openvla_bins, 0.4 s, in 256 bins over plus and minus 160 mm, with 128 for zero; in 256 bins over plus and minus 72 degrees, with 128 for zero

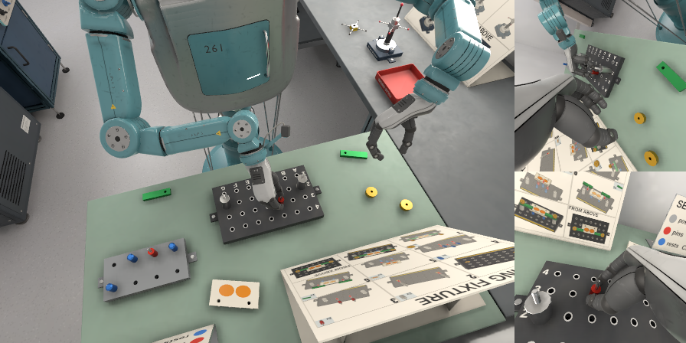R 60 77 738, 45 47 76, -9 87 -49, 7, tips 15 30 124, 16 60 126, 7 44 63. L 312 -48 659, 20 79 58, 98 -18 -10, 38, tips 15 -20 125, 23 -74 125, 6 -73 125. Base. Camera 719, -4 -50 -86

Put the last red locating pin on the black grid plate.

126 118 110 128 128 128 35 128 126 128 127 134 128 128 127 131 128 128 128 128 128 128 102 128 128 128 128 128 128 128 128 128 128 128 128
